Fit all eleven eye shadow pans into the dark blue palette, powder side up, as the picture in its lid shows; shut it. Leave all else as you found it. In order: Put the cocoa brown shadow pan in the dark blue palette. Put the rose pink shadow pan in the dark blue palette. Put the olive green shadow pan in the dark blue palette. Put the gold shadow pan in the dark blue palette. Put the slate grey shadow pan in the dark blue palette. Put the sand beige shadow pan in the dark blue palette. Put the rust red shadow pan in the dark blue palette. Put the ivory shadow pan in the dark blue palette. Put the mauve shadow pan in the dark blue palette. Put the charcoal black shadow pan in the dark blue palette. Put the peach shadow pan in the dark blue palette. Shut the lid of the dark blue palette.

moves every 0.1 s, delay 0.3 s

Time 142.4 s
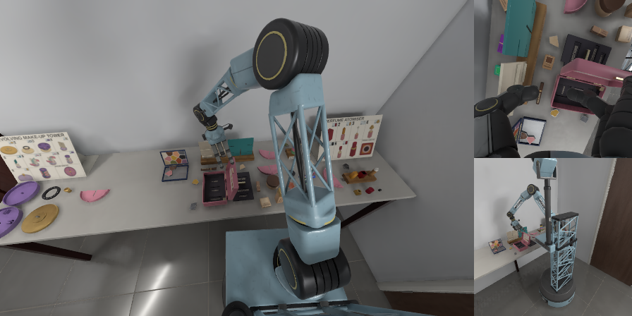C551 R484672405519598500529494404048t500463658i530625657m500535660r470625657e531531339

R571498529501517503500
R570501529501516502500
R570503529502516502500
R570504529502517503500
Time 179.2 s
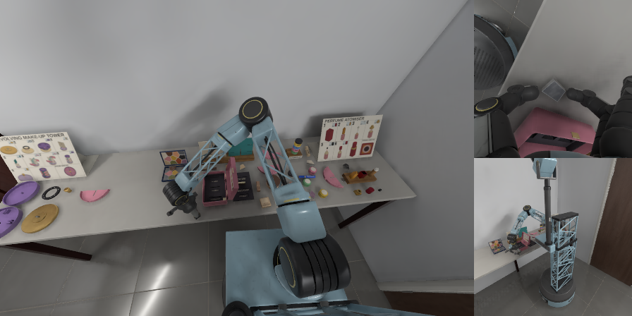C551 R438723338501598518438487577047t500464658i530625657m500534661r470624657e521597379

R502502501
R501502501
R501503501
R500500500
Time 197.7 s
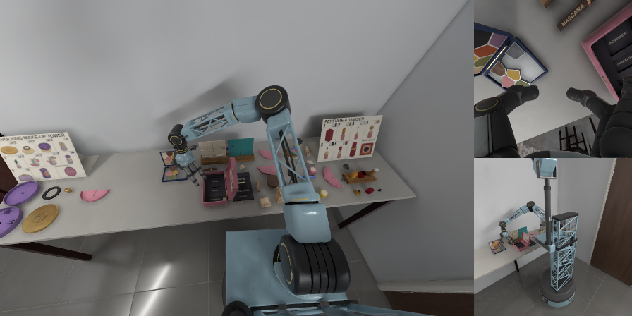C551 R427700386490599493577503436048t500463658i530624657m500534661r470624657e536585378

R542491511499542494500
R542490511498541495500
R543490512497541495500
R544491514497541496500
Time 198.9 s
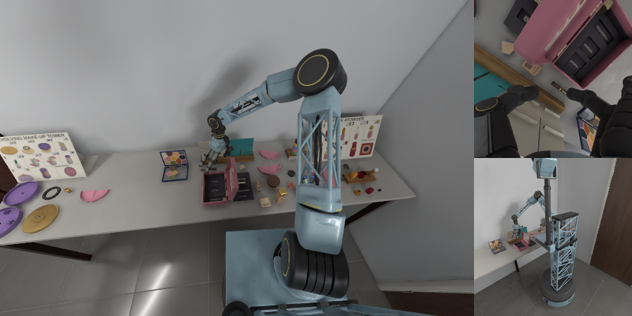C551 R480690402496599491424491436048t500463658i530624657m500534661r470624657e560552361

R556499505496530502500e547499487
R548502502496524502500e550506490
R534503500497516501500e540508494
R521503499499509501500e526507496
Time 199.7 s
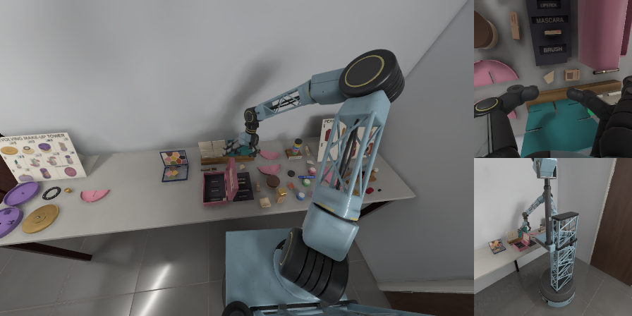C551 R514689407484598486401485504048t500463658i530624657m500534661r470624657e590550352

R500499500
hold
hold
hold
R504502501500502500500
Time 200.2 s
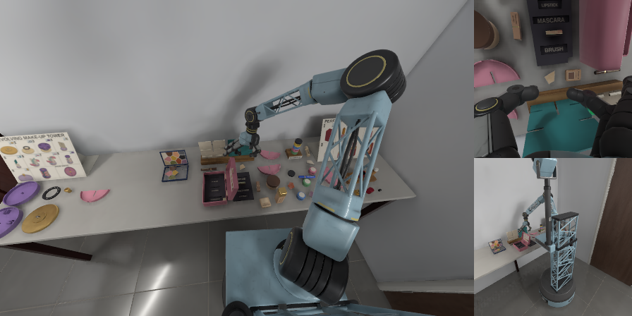C551 R515689407485598487401485504048t500463658i530624657m500534661r470624657e591550352

R509504502500503500500
R517507502500505500500
R523510502501506501500
R529514502501506501500
R532517501502505500500
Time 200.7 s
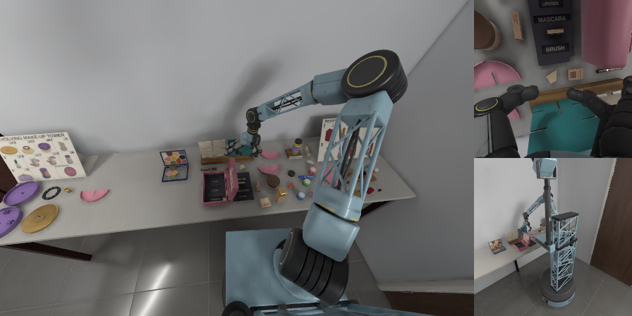C551 R517689407484598487401485506048t500463658i530624657m500534661r470624657e591550351

R529522500504502499500
R522525500505499499500
R511529502506497499500
R499530504507496498500
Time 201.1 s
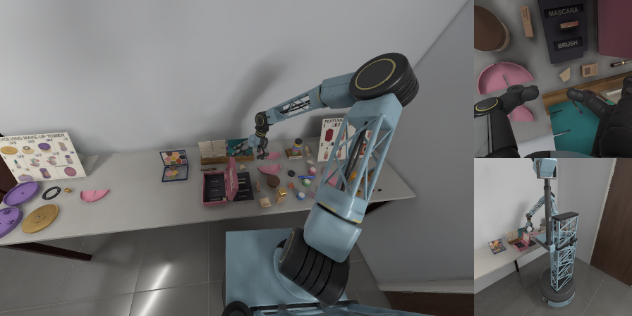C551 R529696408483598490402484514048t500463658i530624657m500534661r470624657e597551349

R485528504508496498500
R474524504507496498500
R469520502506496499500
R467518500504497500500
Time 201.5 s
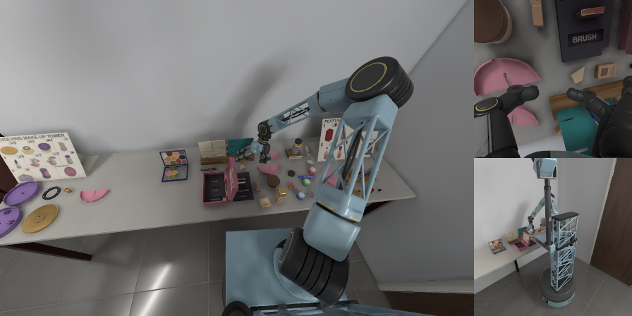C551 R532707409485599498401485508048t500463658i530624657m500534661r470624657e597554352

R470516498503497500500
R475515497502497500500
R483511498502497500500
R490507498
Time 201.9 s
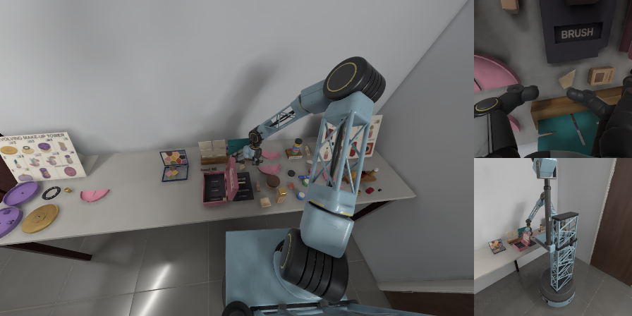C551 R520716410485599504401485503048t500463658i530624657m500534661r470624657e584556359

R497503499
hold
hold
hold
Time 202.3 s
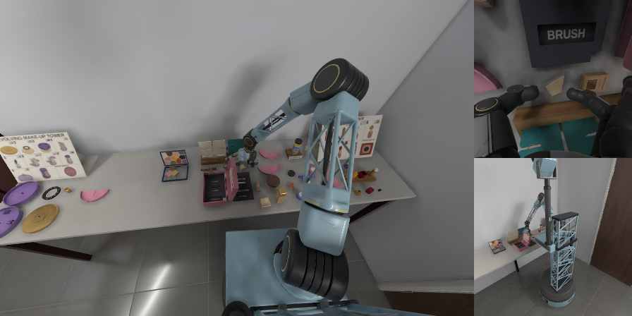C551 R514720410485599505401485500048t500463658i530624657m500534661r470624657e576558362

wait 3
R500501500t500503499m500497499
R500503500t500501500m500498499
R499505499t500507498i500495504m500489496r500498502
R499506498t500501500i500501500m500498500r500500499
R499505498500499500500t500503499i500501500m500496499
R500505499t500500501m500503502r500502498
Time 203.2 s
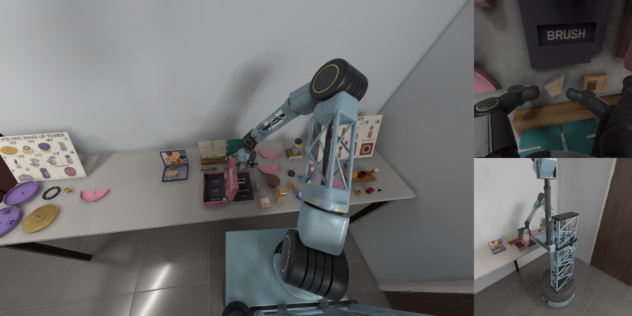C551 R514720409485599505401485500045t500464658i530624657m500533660r470624657e576558363

R500505500r500503497
R500504500r500503497
R500503501i500502498r500505496
R501502501
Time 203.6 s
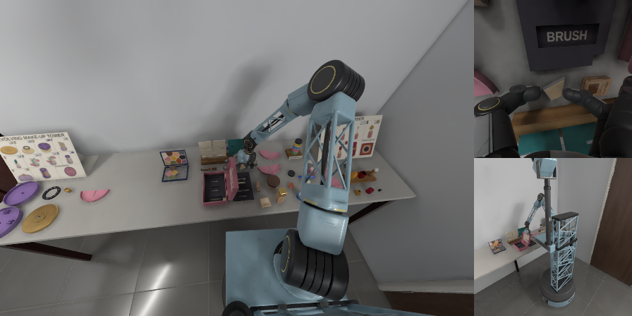C551 R513723409485599505401485499038t500467658i530625657m500528659r470620661e575559364

R501502502r500505496
R500502502r500504497
R500502502r500502498
R500502502
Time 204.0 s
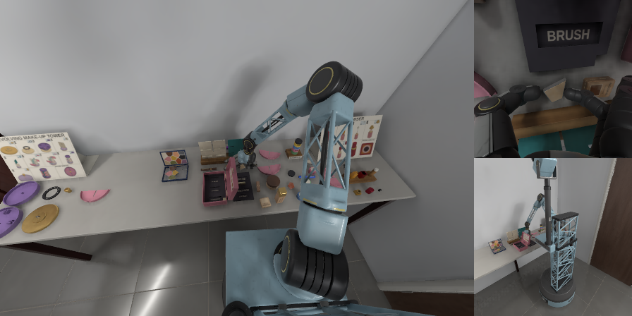C551 R513724409485599505401485499040t500467658i530623659m500530660r470622660e575561365

R500500500
Rr500502498
hold
hold
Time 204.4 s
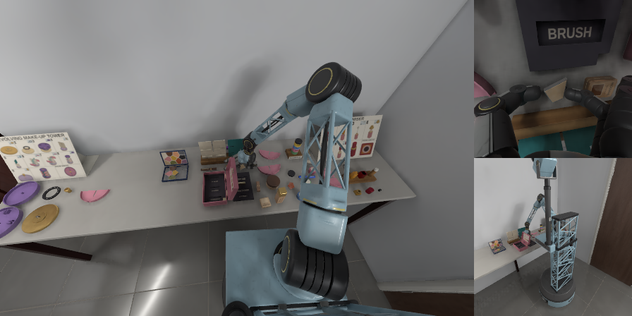C551 R514725410485599505401485499040t500467658i530623659m500530660r470624658e575561365

Rt500500499
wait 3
Rt500500501
hold
hold
Rt500503500i500502498m500497500r500502498
Rt500505500m500495500
Rt500505500m500495500
Rt500504500i500502498m500495500
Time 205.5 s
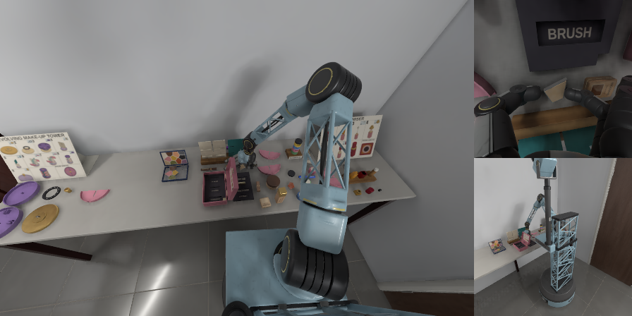C551 R514725410485599505401485499039t500468658i530623659m500530660r470623659e575561365

Rt500499499m500498499
Rt500500499i500499500m500496498r500499500
R500499500i500497503r500496503
R500494500t500502499i500496503m500496499r500495504
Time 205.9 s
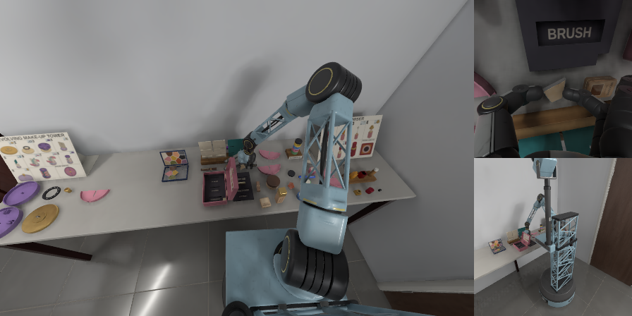C551 R514725410485599505401485499033t500471658i530622659m500527661r470622659e575561365

R500486500i500497502r500498502
R500474500t500503499i500497502
R500464500i500494504r500501499
R499456500i500493504m500496498
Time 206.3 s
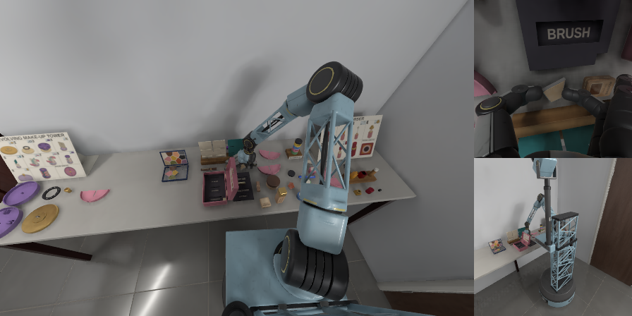C551 R514724410485599505401485499032t500470658i530618663m500526660r470615665e575561364

R496454501499499501500i500494504r500499501
R493455503499498501500i500494504r500497502
R491459504499497502500
R487463505498496502500r500499501
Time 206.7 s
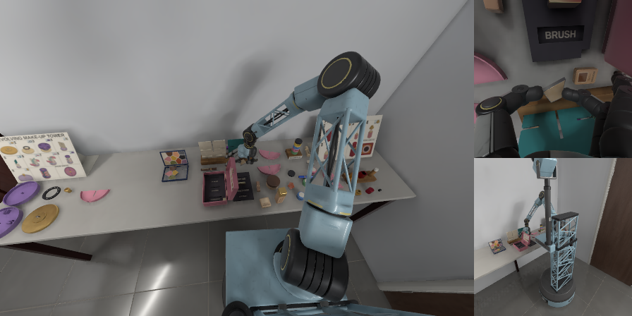C551 R513708410485599505401485499032t500471658i530610668m500526660r470614666e578553358

R485466504498495502500r500498501
R484467504498493502500
R483467503498492502500r500500499
R484468502498491502500r500498501
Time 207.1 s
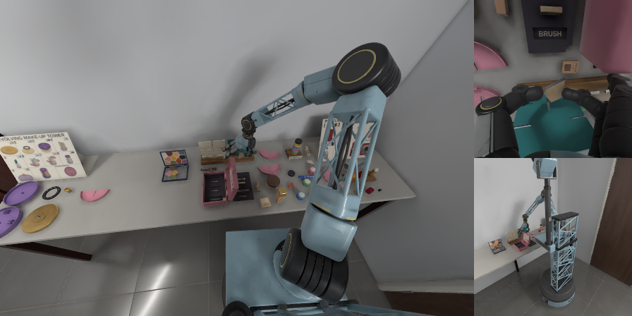C551 R509692411483598503402483494032t500471658i530606671m500526660r470612667e583547351

R482469501499491502500r500496502
R480471499499489502500
R477475497499488501500
R475484494499485501500
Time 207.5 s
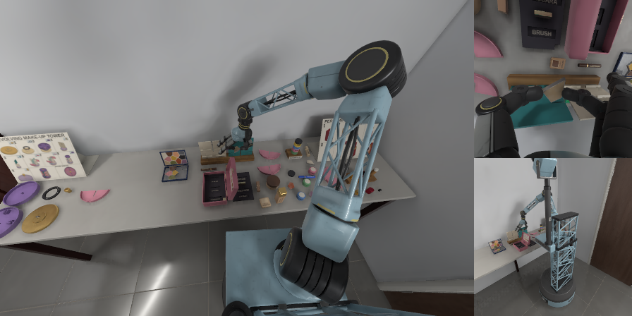C551 R502679412481598499403481483032t500471658i530605671m500526660r470609668e586545349

R472493490499483501500
R471502486499482500500
R470509484500482500500
R471515483500482500500
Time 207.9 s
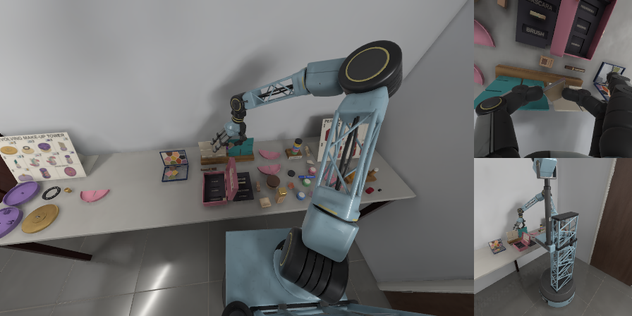C551 R494670411480598495407479469032t500471658i530605671m500526660r470606670e585545350

R472517483501483500500e486517518
R473518483501483500500
R472518483501483500500
R473518482501483500500
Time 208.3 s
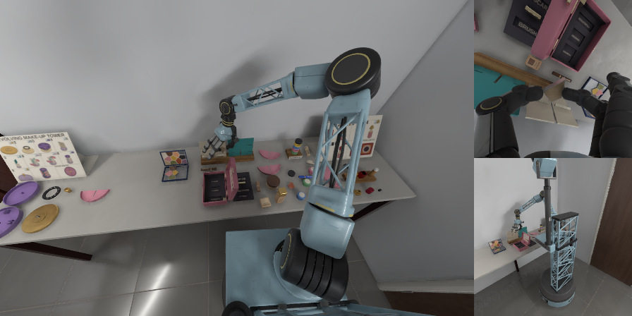C551 R483673405482598490418479447032t500471658i530605671m500526660r470606670e580551356

R473518482501483500500
R473518482501483500500
R473518483501483500500
R473518483501483500500
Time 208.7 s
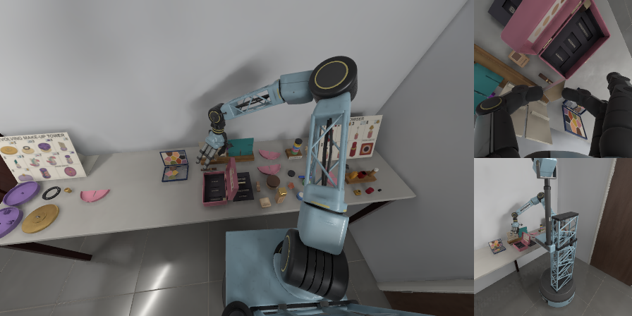C551 R470682397485598487435480426032t500471658i530605671m500526660r470606670e573558363

R473517482500483500500
R473518482501483500500
R473518483501483501500
R473518483501483501500
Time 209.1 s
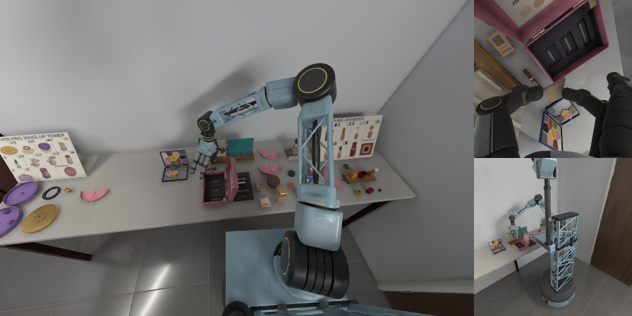C551 R459689390489598484455481413032t500471658i530605671m500526660r470606670e564564368

R473518482501484501500
R473519482501484500500
R473519482501483500500
R475520483501482501500
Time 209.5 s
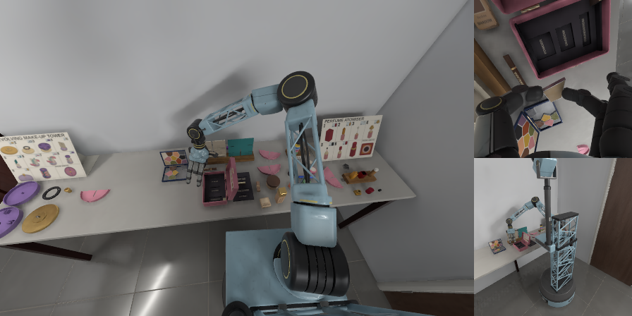C551 R448696383493598483477482404032t500471658i530605671m500526660r470606670e553571373

R477522483501482501500
R478523483501482501500
R478525483501482501500
R480525483501482501500
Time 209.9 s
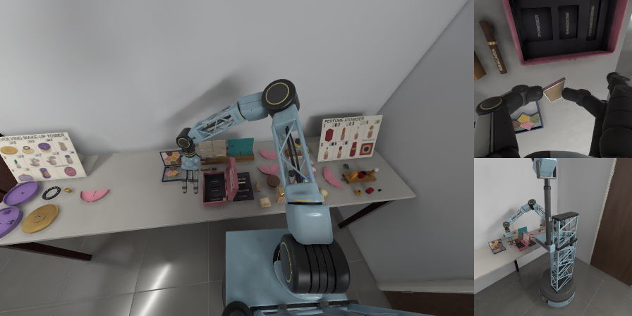C551 R438704376497598483501483401032t500471658i530605671m500526660r470606670e542579376

R482525484501483501500
R485523486500485501500
R488521489500488501500
R493515494500493501500
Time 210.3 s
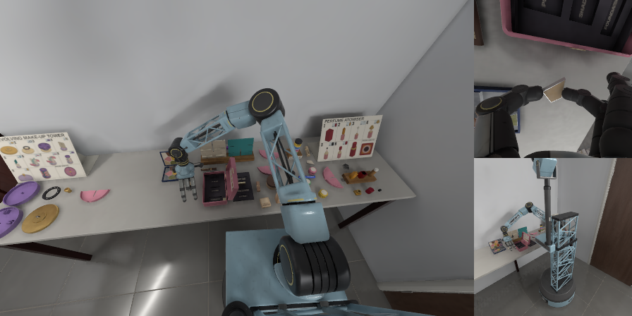C551 R429714369500599483526484405032t500471658i530605671m500526660r470606670e531588378

R496509496501496501500
R499504498
hold
hold
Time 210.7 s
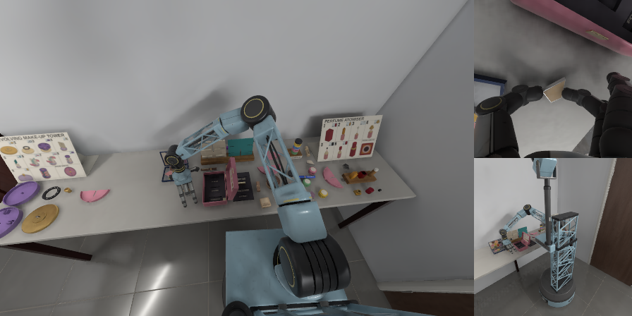C551 R425722366502599484540484410032t500471658i530605671m500526660r470606670e524595379

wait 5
R500502500e502506502
R500503500e501507502
R501504501e500505501
R500503501e499501500
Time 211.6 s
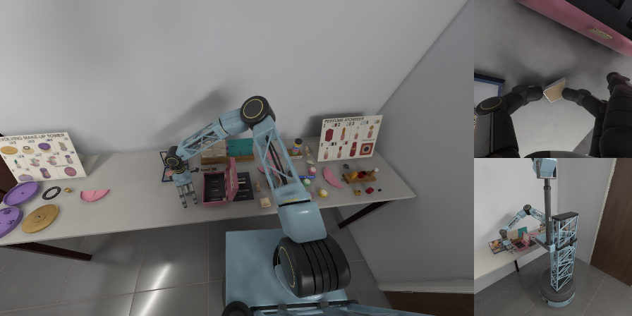C551 R425723365501599484541485410032t500471658i530605671m500526660r470606670e523596379

R500503500
R500503500
R501503500
R500499500
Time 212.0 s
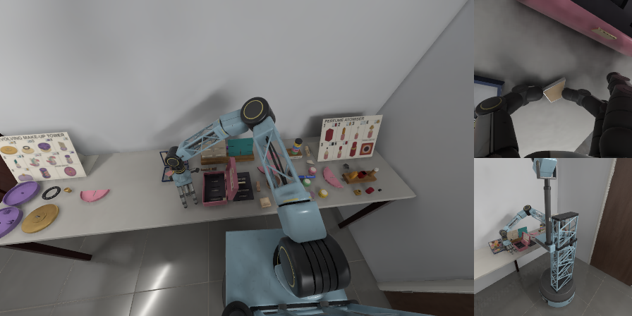C551 R425724366501599484541485410032t500471658i530605671m500526660r470606670e523597380

R500499500
hold
hold
hold
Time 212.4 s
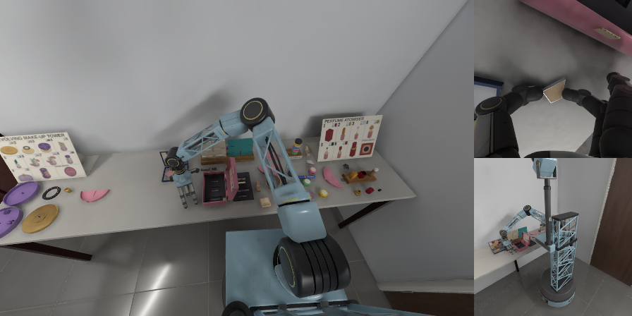C551 R425725366501599484541485410032t500471658i530605671m500526660r470606670e523598380

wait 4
Rt500501500m500497499
Rt500500501m500499500
Rt500499500m500501500
hold
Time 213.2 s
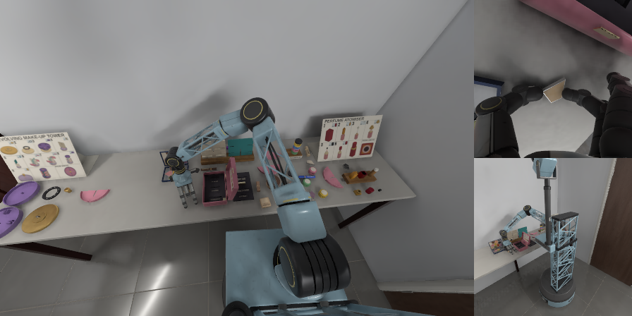C551 R425725366501599484541485410032t500471658i530605671m500526660r470606670e523598380

Rt500498500m500502500
Rt500498500m500502500
Rt500498500i500507495m500503500r500507496
Ri500513491r500512492
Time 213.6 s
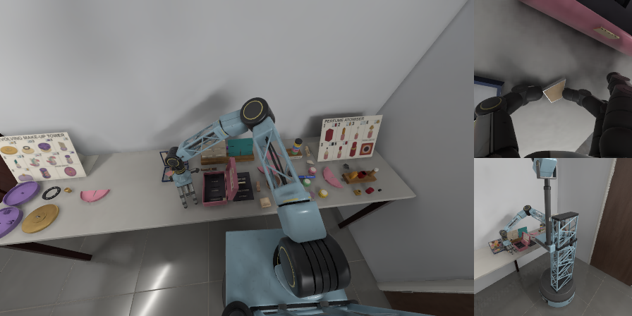C551 R425725366501599484541485410035t500469658i530605671m500527660r470606670e523598380

Ri500515489r500513490
Ri500512491m500501500r500511492
R501497500500501500500i500507494r500508494
R501494499500502500500i500504497
R500488499500508500500i500502498r500501499
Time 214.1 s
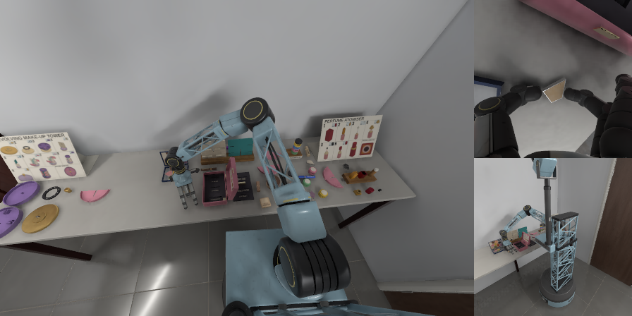C551 R425725366501599484541485410038t500468658i530619662m500530660r470618662e523598380

R500482499500516499500i500501499r500501499
R500478500501526498500
R501478499501535498500r500502498
R500485498500542498500
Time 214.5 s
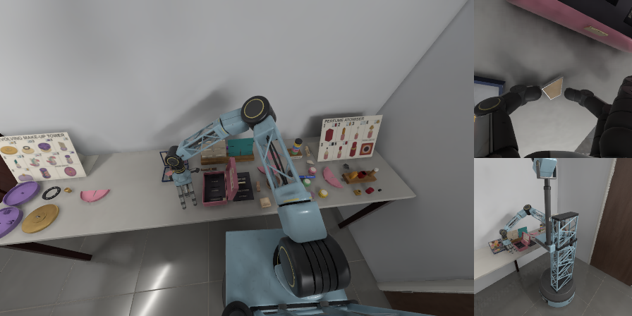C551 R425721365500599484534485407039t500468658i530624658m500530660r470623658e524596379

R500494498499545498500
R500505498498542498500
R500512498498536499500r500503497
R500514499498527499500
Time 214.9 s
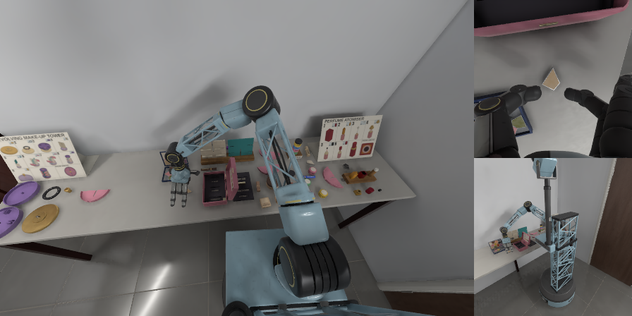C551 R425714365496599486492486401039t500468658i530621661m500530660r470623659e525584376

R500512499499517500500
R500508500499509500500
hold
R501501500
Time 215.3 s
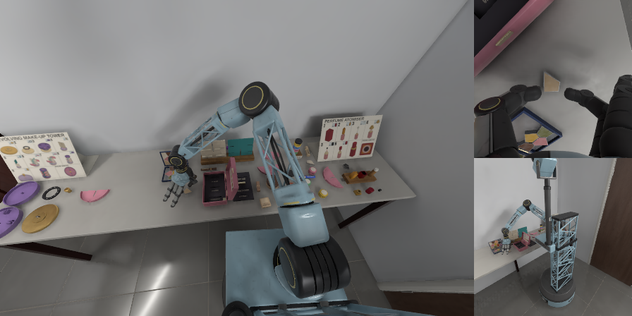C551 R424719364491599487442484420039t500468658i530621661m500530660r470623659e522579373

hold
hold
hold
hold
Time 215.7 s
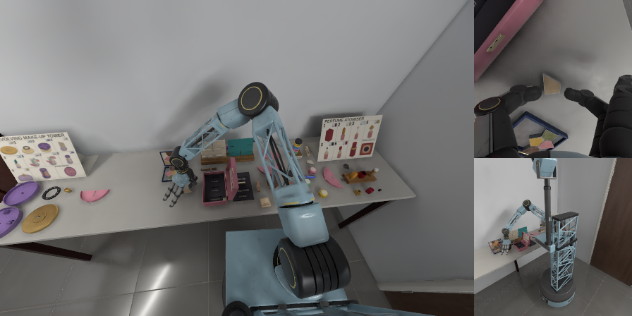C551 R425720364490599487438483424039t500468658i530621661m500530660r470622659e521579373

hold
R500501500t500501500m500499500r500502498
R501503500t500504499i500502498m500495498r500501499
R501504500t500501500i500504496m500499500r500502498
R501505499t500504499i500502498m500495498r500501499
R501505499t500500501i500505496m500501501r500504496
R501505499501499500500
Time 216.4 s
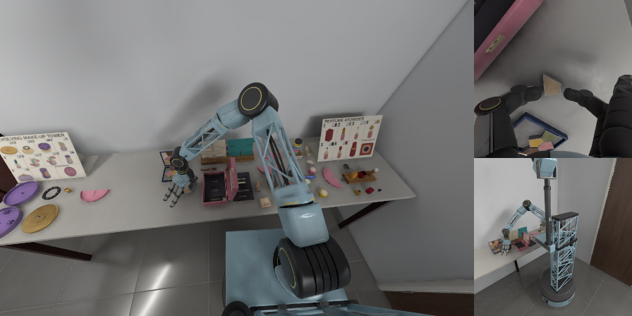C551 R425721364490599487438483423037t500469658i530620661m500529660r470622660e521580373

R501504500t500499500
R499504500t500499500i500504496r500503497
R498503501
R498503501i500503497
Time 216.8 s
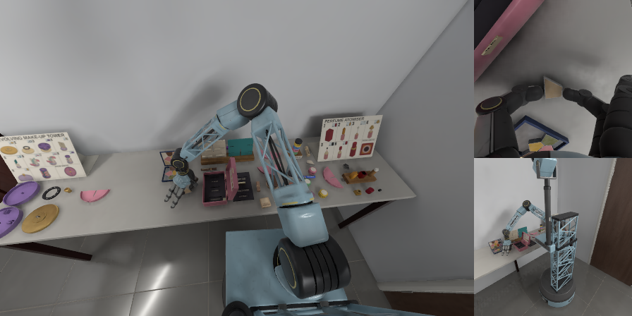C551 R425723364490599487439484423034t500470658i530622660m500528660r470621660e520581373

R499503501i500504496r500503497
R499503501
R499503501r500503497
R500500500i500503497r500503497
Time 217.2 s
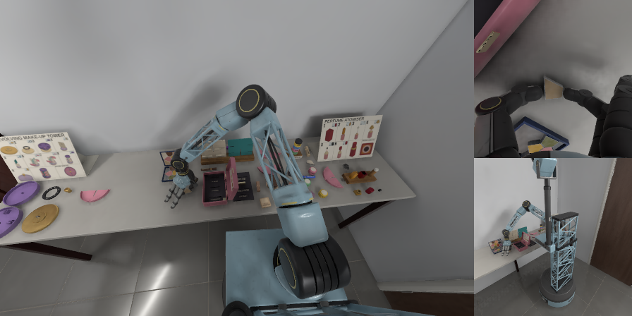C551 R425724364490599487439484423035t500470658i530622660m500528660r470620661e519581373

R501499499r500503497
Rr500503497
Rr500503497
Ri500503497
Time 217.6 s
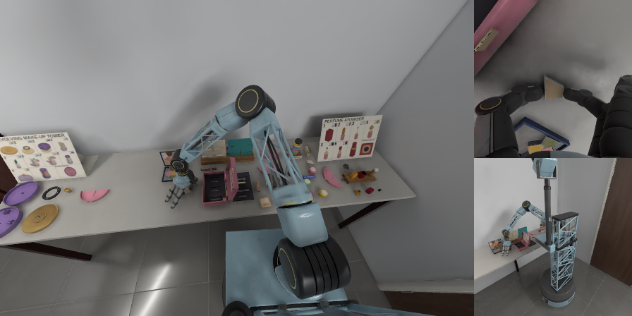C551 R424725365490599488439484423035t500470658i530621660m500528660r470618663e519582373

R500500500r500505496
Rr500506495
Ri500503497
Rr500505496
Ri500503497r500505496
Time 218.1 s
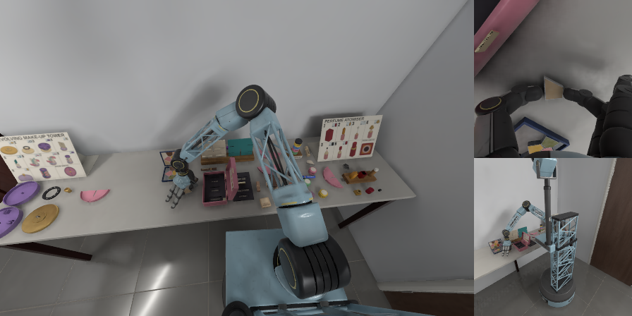C551 R424725364490599487439484423035t500470658i530620661m500528660r470615665e519582373

Ri500503497r500505496
Ri500503497r500503497
Ri500503497
Rt500501500i500508493m500499500r500502498
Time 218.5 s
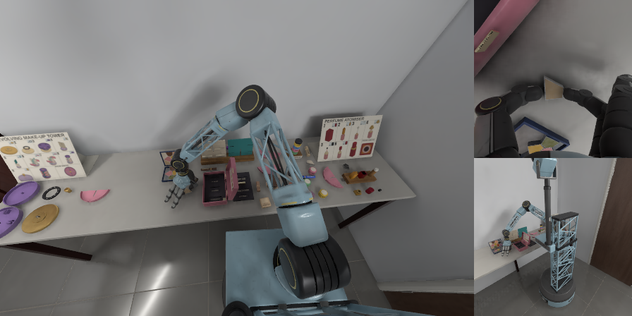C551 R424725365490599487439484423035t500470658i530618663m500528660r470621660e519582373

Rt500505500m500496500
Rm500495500
Rm500495500
Rt500499500m500501500
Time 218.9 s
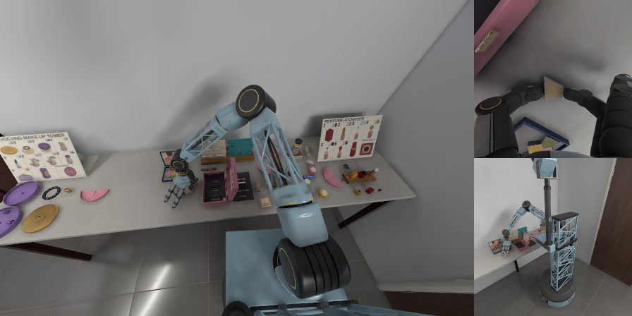C551 R424725365490599487439484423035t500470658i530617664m500528660r470624657e519582373

Rt500499499i500502498m500497499r500498502
Rt500500499i500498502m500496498r500493506
R499498500500499500500t500502499i500495504
R499494501500498500500i500495504m500497499r500492506
R495487503500492500500i500496503r500492506
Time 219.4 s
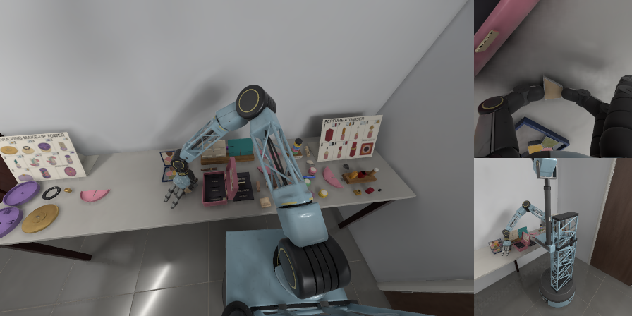C551 R424725365490599487439484423029t500473658i530622659m500525660r470624657e519582373

R491481506500485500500i500499501m500497499r500492506
R485478509500476500500r500492505
R480477512500469500500i500501499r500495503
R477481514500464500500
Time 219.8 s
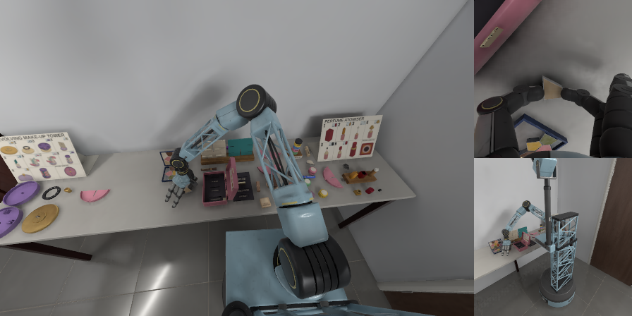C551 R424723365490599487440484421028t500473658i530615666m500524659r470616664e520582373

R475486514500461500500r500497501
R475492514500460500500
R475495514500460500500
R475498514500461500500
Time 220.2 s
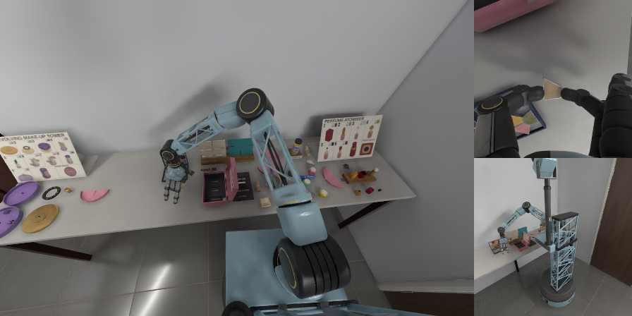C551 R417714370496599484478484404028t500473658i530611668m500524660r470608670e518587375

R475499513500461500500
R475501513501460501500
R475501513501460501500
R476502514501460501500
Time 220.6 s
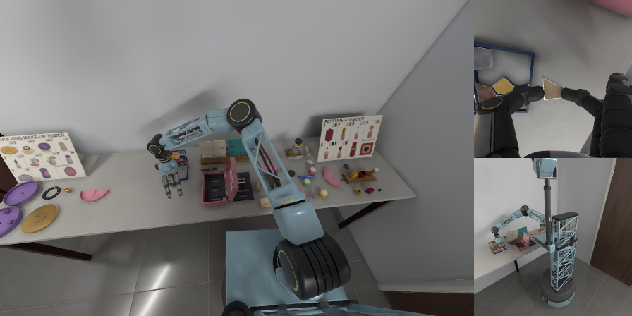C551 R408711375505599484526483405028t500473658i530610669m500524660r470605671e508598375

R476503513501460500500
R476506513501461500500
R476509513501462501500
R478513512501466501500
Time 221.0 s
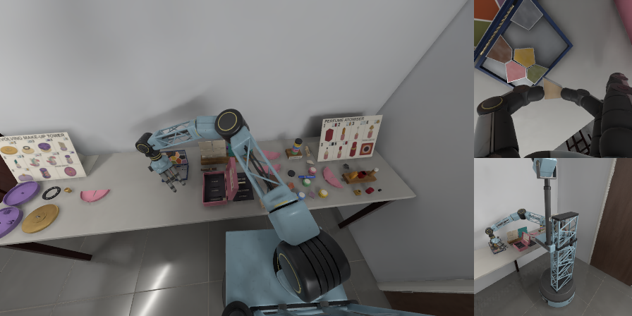C551 R397711381513599489577483439028t500473658i530610669m500524660r470605671e496606372

R482515509501471501500
R488513506501481501500
R494510504501489501500
R498505502501495501500
